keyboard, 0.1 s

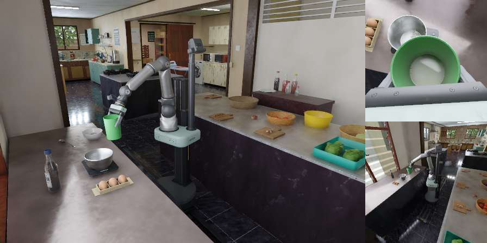R -450 489 1420, -35 83 -44, -78 0 63, 95. Base. Camera 712, 0 32 95, 100 0 0

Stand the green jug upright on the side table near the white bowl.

> x6 B 0 1 -2.0
